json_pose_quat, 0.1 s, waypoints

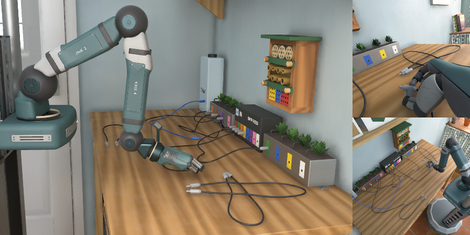R 555 -28 16, 67 46 -58, 59 -80 5, 0, tips 18 36 106, 18 58 109, 6 45 63. Base. Camera 371 -1303 479, 8 97 -22, 100 -8 2
{"arm": {"position": [0.555, -0.028, 0.016], "rotation": [0.123, -0.842, -0.288, -0.439], "gripper": 0.000, "thumb": [0.018, 0.036, 0.106], "index": [0.018, 0.058, 0.109], "middle": [0.006, 0.045, 0.063]}, "base": [0.000, 0.000, 0.000]}

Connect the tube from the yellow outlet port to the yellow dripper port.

{"arm": {"position": [0.624, -0.036, 0.056], "rotation": [0.188, -0.867, -0.213, -0.410], "thumb": [0.020, 0.054, 0.096], "index": [0.022, 0.040, 0.097], "middle": [0.006, 0.046, 0.061]}}
